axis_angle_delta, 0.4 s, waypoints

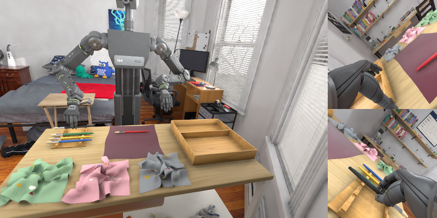R 412 -302 51, 30 0 -95, 95 0 30, 8, tips 13 28 105, 20 48 106, 6 49 106, -9 34 52, -18 34 46. L 359 196 128, 26 0 -97, -97 0 -26, 81, tips 13 10 103, 18 -89 104, 3 -90 105, -11 -90 102, -24 -88 86. Base. Camera 1273 -71 499, -89 26 -37, 25 96 8

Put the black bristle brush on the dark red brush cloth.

right position: 2.1 14.9 0.5; rotation: 0.01 1.00 -0.10 7.8; gripper: 0.0; thumb: 0.1 0.6 -0.2; index: -0.1 -0.3 -0.1; middle: -0.1 -0.2 -0.1; ring: 0.0 0.0 0.0; little: 0.0 0.0 0.0
left position: 0.0 0.0 0.0; rotation: -0.49 0.79 -0.38 0.1
base: 0.0 0.0 0.0
